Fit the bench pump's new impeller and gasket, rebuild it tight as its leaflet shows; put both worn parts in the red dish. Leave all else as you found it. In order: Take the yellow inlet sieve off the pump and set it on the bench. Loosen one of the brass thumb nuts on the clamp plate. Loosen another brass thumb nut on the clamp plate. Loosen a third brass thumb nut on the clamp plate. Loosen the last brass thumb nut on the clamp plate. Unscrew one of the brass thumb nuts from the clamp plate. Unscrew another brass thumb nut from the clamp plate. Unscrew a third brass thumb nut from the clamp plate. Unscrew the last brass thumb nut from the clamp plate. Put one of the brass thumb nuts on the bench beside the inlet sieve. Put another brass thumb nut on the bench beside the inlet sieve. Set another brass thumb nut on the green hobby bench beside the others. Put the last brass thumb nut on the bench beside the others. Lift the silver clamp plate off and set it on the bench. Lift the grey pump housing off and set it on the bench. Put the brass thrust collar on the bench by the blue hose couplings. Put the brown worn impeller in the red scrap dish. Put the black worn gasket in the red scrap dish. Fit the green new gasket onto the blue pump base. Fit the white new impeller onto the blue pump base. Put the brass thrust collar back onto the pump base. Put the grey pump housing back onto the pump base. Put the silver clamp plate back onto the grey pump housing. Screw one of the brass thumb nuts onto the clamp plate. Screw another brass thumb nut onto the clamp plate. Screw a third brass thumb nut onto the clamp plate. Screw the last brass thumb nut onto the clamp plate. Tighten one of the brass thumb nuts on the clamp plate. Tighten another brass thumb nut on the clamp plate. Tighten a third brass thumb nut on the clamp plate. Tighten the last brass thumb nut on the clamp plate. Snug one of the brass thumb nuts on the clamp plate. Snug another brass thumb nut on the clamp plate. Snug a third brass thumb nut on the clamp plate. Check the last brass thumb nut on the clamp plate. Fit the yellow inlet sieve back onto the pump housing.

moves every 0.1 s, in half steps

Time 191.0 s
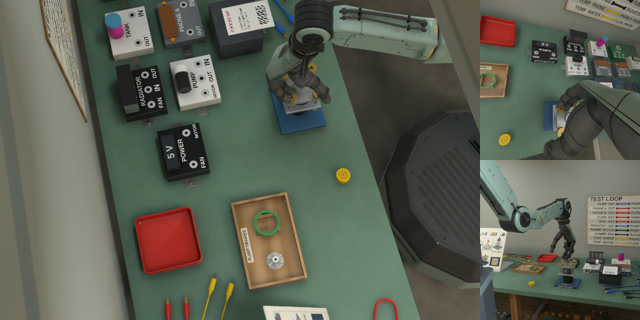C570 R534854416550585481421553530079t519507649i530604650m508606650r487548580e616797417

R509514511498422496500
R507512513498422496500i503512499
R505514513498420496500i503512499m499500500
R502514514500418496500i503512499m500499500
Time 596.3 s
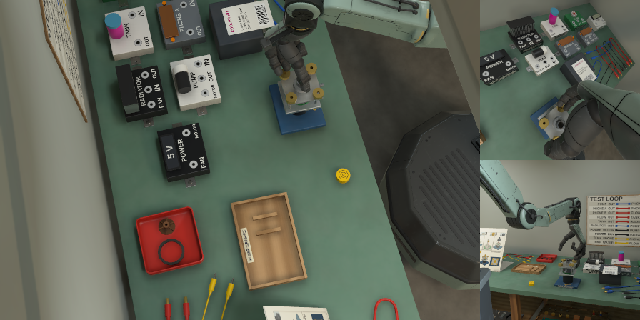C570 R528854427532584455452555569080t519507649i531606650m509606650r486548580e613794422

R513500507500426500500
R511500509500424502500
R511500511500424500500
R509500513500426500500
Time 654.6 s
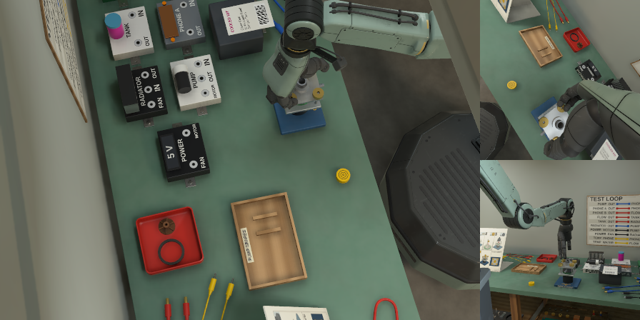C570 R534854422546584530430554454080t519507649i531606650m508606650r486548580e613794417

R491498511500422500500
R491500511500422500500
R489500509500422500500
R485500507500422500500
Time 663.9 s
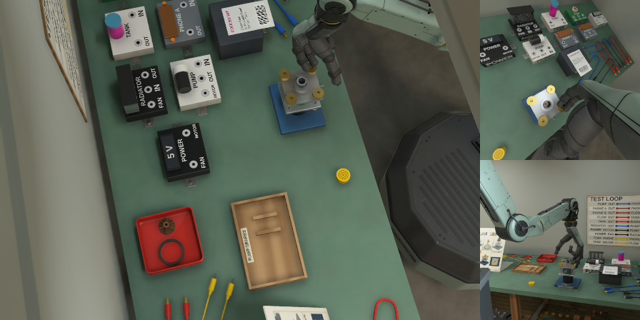C570 R543854430532584455452555568079t519507649i531605650m508605650r486548580e627803422

R490510495500560500500i500503500m500501500
R489508493498574500500i501506500m500502500
R486508495498576500500m500503500
R486508499498576498500i501507500m500503501
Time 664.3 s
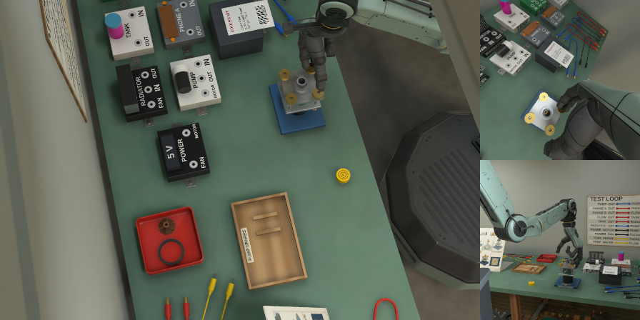C570 R539855429504584447492554584077t519507649i530601650m508604649r486548580e627803421

R484508501498576498500i501508500
R486508503498576500500i501509500m500503501
R486508505498576500500i501510500m500504501
R487508507496576500500i501510500
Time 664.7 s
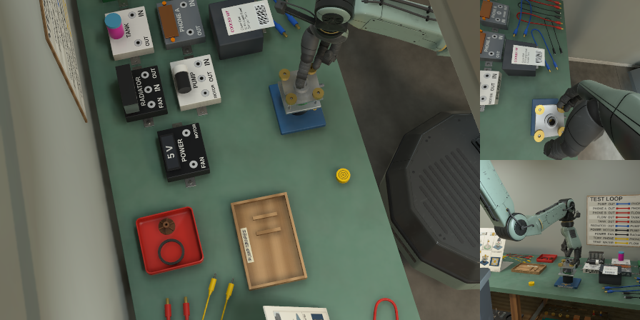C570 R535854430474584453540554575078t519507649i530602650m508605650r486548580e625802420

R489510509496574500500i502511500
R491510511498574500500m501503501
R493510513498576500500i502511499
R495512514498578500500i502512499
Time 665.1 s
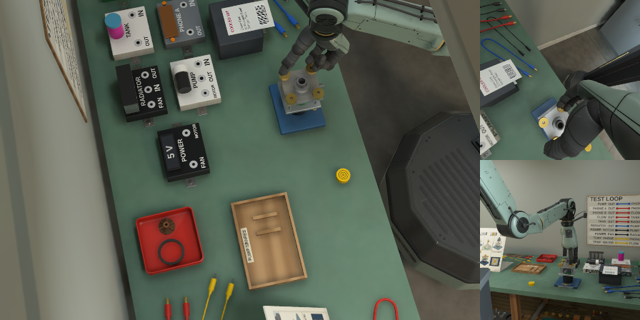C570 R532854434452584475574554540079t519507649i530603651m508606650r486548580e622800420

R497512516498578502500
R497504512498558502500i502513499m500503500
R499494506i502513498
R502492502500504500500
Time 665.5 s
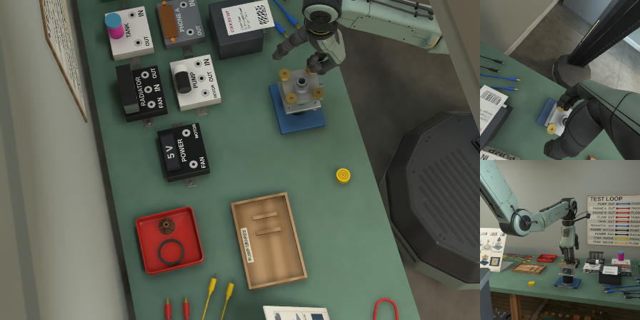C570 R530853437446584496584554508083t519507649i531609650m508608650r486548580e620799421

R502496500m500498500
Ri499494501
Ri498491502
Ri499491501
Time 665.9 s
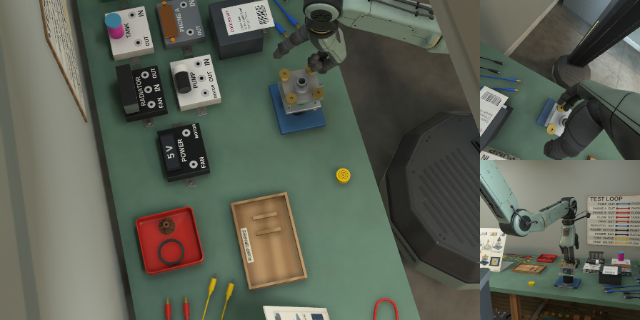C570 R531853437446584496584554508083t519507649i531610650m508607650r486548580e621799421

R500500496500480500500
R503502490500448500500i500498500
R503502486500430500500
R503500484500426500500
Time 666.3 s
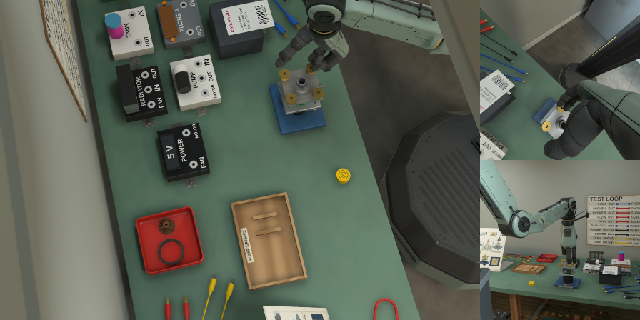C570 R531853435450584478577554535080t519507649i531606650m508606650r486548580e622800420

R507500487500424500500
R509502487500424500500
R509502489500424500500
R511500491500426500500
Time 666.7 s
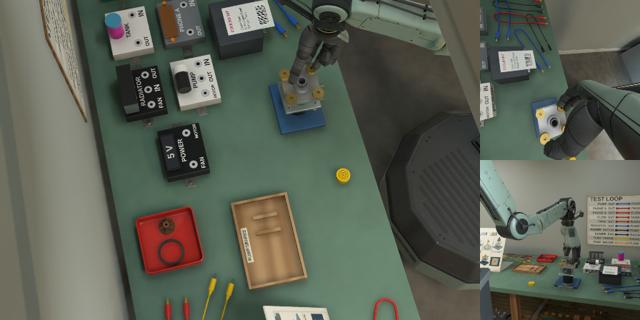C570 R534853431471584454544554571080t519507649i531606650m508606650r486548580e625802420

R513500493500428500500
R515500493500428500500
R514500497500428500500
R516500499500426500500
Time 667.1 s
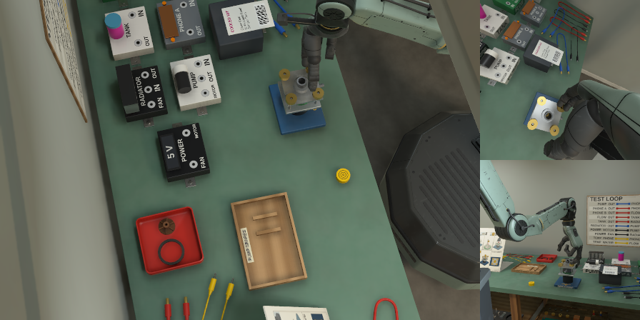C570 R538853429500584446499554584080t519507649i531606650m508606650r486548580e626803421

R516500499500426500500
R514500501500428500500
R514500503500428500500
R514500505500426500500
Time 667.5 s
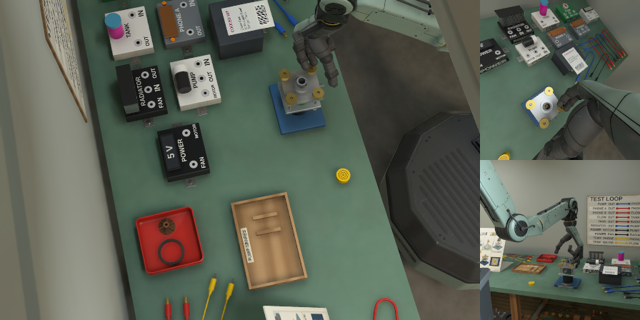C570 R543853430530584455454554570080t519507649i531606650m508606650r486548580e627803422

R511500509500426500500
R511498511500424500500
R509498513500424500500
R507500513500424500500
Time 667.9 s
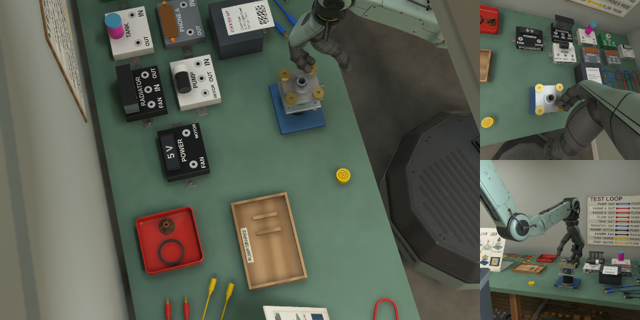C570 R546853433548584476425554538080t519507649i531606650m508606650r486548580e626802423

R507500513500424500500
R505500514500424500500
R501500516500424500500
R499500516500422500500
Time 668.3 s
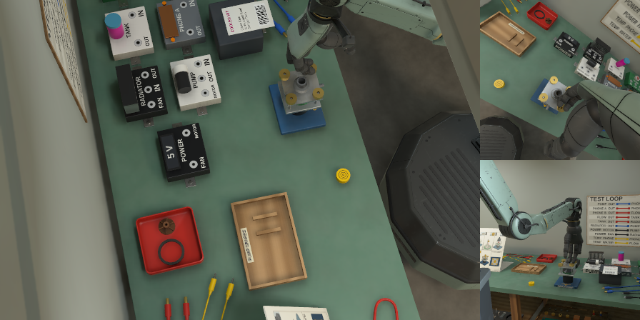C570 R547853438553584511417554484080t519507649i531606650m508606650r486548580e624801424

R497500516500422500500
R495500514500422500500
R493500513500422498500
R491498513500422498500
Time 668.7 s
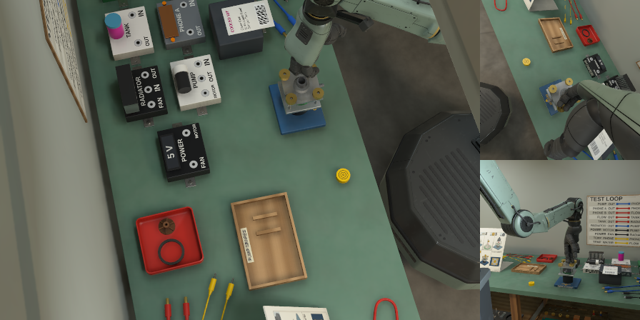C570 R545853442537584540442555440080t519507649i531606650m508606650r486548580e621799424

R487498509500422500500
R487500507500422500500
R487500507500422500500
R486500505500422500500
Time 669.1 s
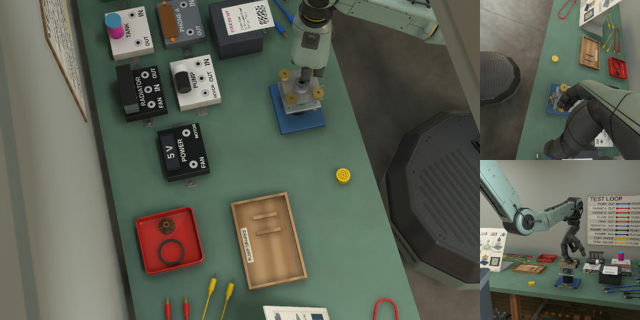C570 R541853445508584554487555417080t519507649i531606650m508606650r486548580e619798424

R484500503500422500500
R484500499500422498500
R484500497500422498500
R484500495500422500500
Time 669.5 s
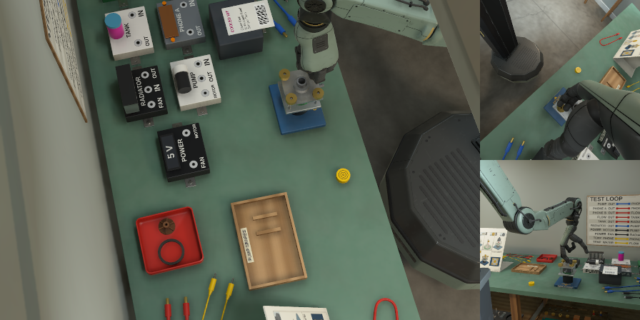C570 R537853445480584551531555422080t519507649i531606650m508606650r486548580e618797423

R487500493500422500500
R489500491500422500500
R491500489500426500500
R493508493500452500500
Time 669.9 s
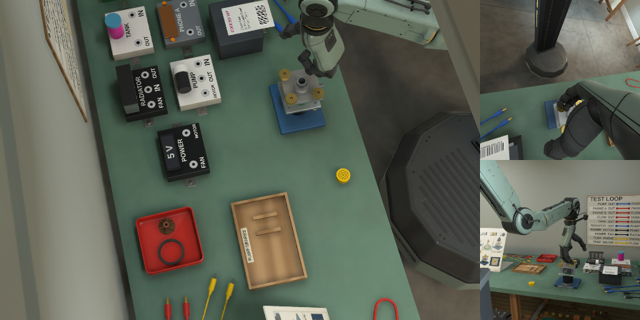C570 R532853442452584527573555459080t519507649i531606650m508606650r486548580e619798422

R498516498502488500500
R504512504502530500500
R507512509500562500500i500502500
R507510513500578502500i500505500m500501500
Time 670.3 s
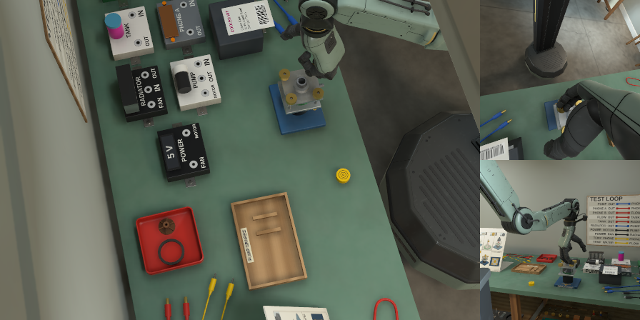C570 R534854443458584534566554448077t519507649i531602650m508605650r486548580e618798422

R509510511500582502500
R513510507502582502500i500506500m499501500
R514510505502582502500i500507500
R514510503502580502500i500508499m499502500
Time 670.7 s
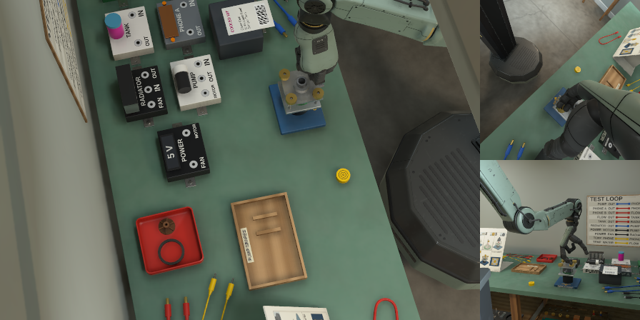C570 R538855445485584552524554419077t519507649i530601650m508605649r486548580e618797423

R514510501502580500500i500509499
R514510499502582500500i501510500
R514508495502582502500i501510500
R515510493502582502500i501511500m500503501
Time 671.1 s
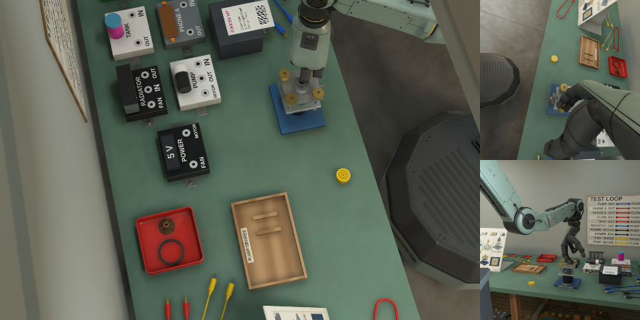C570 R542854445517584551473554420077t519507649i531602650m508605649r486548580e619798424

R513510491502582500500
R511510489502580500500i501513499
R509510487502580500500
R507510485502582498500i500514499
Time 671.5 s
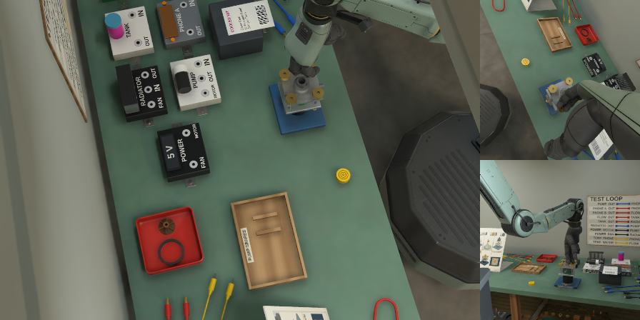C570 R546854442543584532432554450078t519507649i531602650m508605650r486548580e622800424

R503510484502582498500
R501510484502580498500i500515498
R499510484500580500500
R497510484500580500500i501516498
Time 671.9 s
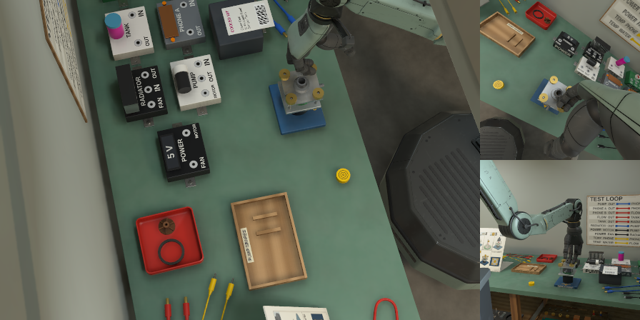C570 R547854437553584501416554497078t519507649i530603650m508605650r486548580e625801424

R495510486500580498500i501516498
R491510487500578496500
R489510487500578496500i501516498m500503500
R489512489500578498500
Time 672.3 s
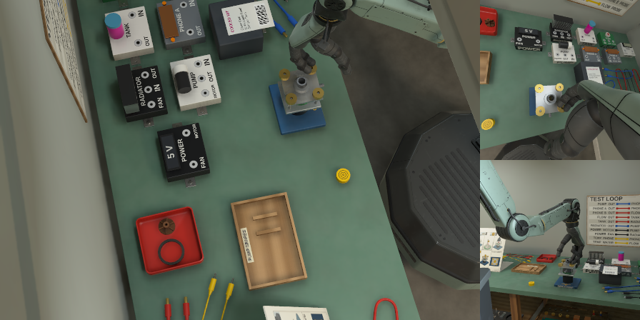C570 R545854432545584471429554545079t519507649i530605650m508606650r486548580e627803423

R489512491500578498500
R487512493500578498500
R484512495500576496500i502516499
R484512497498576496500
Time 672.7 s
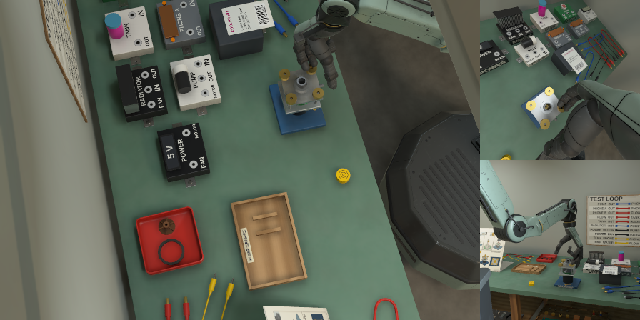C570 R542854429521585451465553577080t519507649i530605650m508606650r486548580e628803421

R486512501498576498500
R486512503498576498500i503516498m501501500
R486512503498574498500i503517498
R485512507496574498500
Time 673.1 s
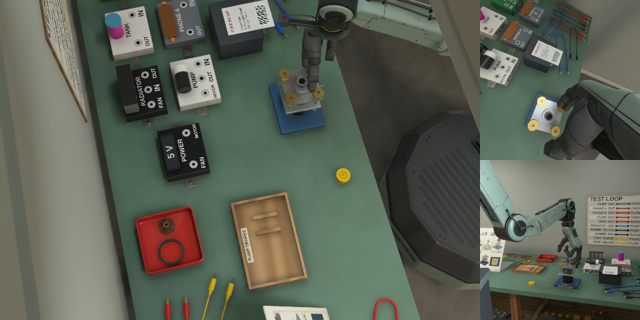C570 R537854429491585447512553584080t519507649i530605650m508607650r486548580e627803420

R485512509496576498500
R487514511498578498500m500499500
R491514513498576500500i503516497
R493514513498576500500m499498500
